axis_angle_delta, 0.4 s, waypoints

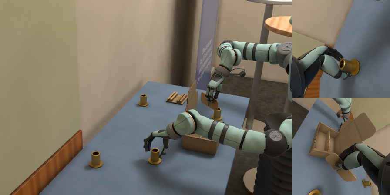R 444 -56 135, 0 0 -100, 80 60 0, 0, tips 13 33 104, 17 47 105, 3 45 106. L 703 234 43, 25 12 -96, -80 58 -14, 46, tips 13 -10 105, 18 -69 105, 4 -69 105. Base. Camera 765 1458 832, -2 -91 -42, -100 0 4

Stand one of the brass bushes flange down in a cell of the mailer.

right position: -0.6 8.1 -0.1; rotation: 0.02 0.01 1.00 17.4; gripper: 0.0; thumb: 0.0 0.3 -0.1; index: 0.0 -0.1 0.0; middle: 0.0 -0.2 -0.1
left position: 0.0 0.0 0.0; thumb: 0.0 0.0 0.0; index: 0.0 0.1 0.0; middle: 0.0 0.0 0.0
base: 0.0 0.0 0.0
